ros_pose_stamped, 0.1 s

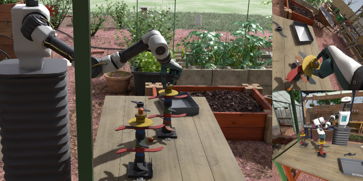R 610 -362 245, 0 0 -100, 77 64 0, 26, tips 15 19 124, 15 74 125, 6 45 63, -10 43 56, -22 42 51. Base. Camera 190 -2082 788, 15 94 -31, 99 -15 1
pose: {position: {x: 0.6098, y: -0.3618, z: 0.2450}, orientation: {x: 0.423, y: 0.906, z: 0.000, w: 0.000}}
gripper: {position: 0.0261}
thumb: {thumb_x: 0.0151, thumb_y: 0.0185, thumb_z: 0.1243}
index: {index_x: 0.0145, index_y: 0.0745, index_z: 0.1253}
middle: {middle_x: 0.0061, middle_y: 0.0447, middle_z: 0.0631}
ring: {ring_x: -0.0100, ring_y: 0.0428, ring_z: 0.0560}
little: {little_x: -0.0219, little_y: 0.0419, little_z: 0.0509}
base: {forward: 0.0000, left: 0.0000, turn_left: 0.000}

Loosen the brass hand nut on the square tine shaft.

pose: {position: {x: 0.6089, y: -0.3608, z: 0.2422}, orientation: {x: 0.616, y: 0.787, z: -0.004, w: -0.002}}
gripper: {position: 0.0300}
thumb: {thumb_x: 0.0145, thumb_y: 0.0153, thumb_z: 0.1244}
index: {index_x: 0.0149, index_y: 0.0779, index_z: 0.1253}
middle: {middle_x: 0.0061, middle_y: 0.0437, middle_z: 0.0701}
ring: {ring_x: -0.0100, ring_y: 0.0418, ring_z: 0.0600}
little: {little_x: -0.0209, little_y: 0.0399, little_z: 0.0539}
base: {forward: 0.0000, left: -0.0001, turn_left: 0.000}
